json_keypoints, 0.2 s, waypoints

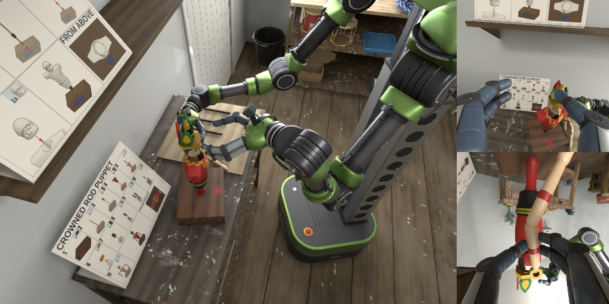R 673 6 987, -9 99 -8, -98 -10 -16, 12, tips 0 -15 145, 12 15 146, -12 15 146. L 604 262 1307, 89 -32 -31, -35 -93 -4, 68, tips 0 43 145, 12 -42 147, -12 -42 147. Base. Camera 618 745 1877, -6 -60 -80, -99 14 -4
{"right": {"points": [684.7, -112.8, 996.5, 689.2, 8.0, 989.9, 657.6, 4.6, 984.9], "thumb": [0.0, -14.6, 145.5], "index": [11.5, 14.9, 146.0], "middle": [-11.5, 14.6, 146.0]}, "left": {"points": [496.6, 300.8, 1344.6, 588.2, 220.8, 1305.3, 619.1, 302.7, 1308.4], "thumb": [0.0, 42.9, 145.3], "index": [11.5, -41.7, 146.7], "middle": [-11.5, -41.7, 146.7]}, "base": [0.0, 0.0, 0.000]}

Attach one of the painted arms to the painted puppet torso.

{"right": {"points": [684.8, -108.4, 996.5, 683.3, 11.8, 989.0, 663.7, 9.7, 985.8], "thumb": [0.0, -0.1, 139.9], "index": [11.5, 3.1, 141.4], "middle": [-11.5, 2.5, 141.5]}, "left": {"points": [496.6, 300.9, 1344.5, 588.1, 220.8, 1305.2, 619.2, 303.1, 1308.4], "thumb": [0.0, 43.2, 145.3], "index": [11.5, -42.0, 146.7], "middle": [-11.5, -42.1, 146.7]}}
